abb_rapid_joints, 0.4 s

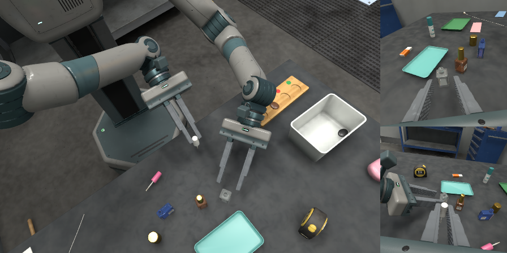R joints 90 -8 -117 104 -149 96 -55, 623 141 137, 86 0 -50, 0 -100 0, 14. L joints 32 29 -25 83 77 -55 135, 752 167 42, 49 -71 -50, -82 -57 0, 45. Torso joints 720. Camera 920 53 724, -49 14 -86, 50 85 -14
T_ROB_R: MoveAbsJ [90.2,-8.4,-117.1,104.3,-149.5,95.5,-55.2], vmax, fine, tool0;
T_ROB_R: g_MoveTo 14.3;
T_ROB_L: MoveAbsJ [32.2,29.3,-25.5,83.1,77.0,-55.0,134.9], vmax, fine, tool0;
T_ROB_L: g_MoveTo 44.6;
Set_torso [720.3];

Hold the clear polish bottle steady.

T_ROB_R: g_MoveTo 9.4;
T_ROB_L: MoveAbsJ [33.7,25.5,-26.9,77.7,75.8,-53.2,132.2], vmax, fine, tool0;
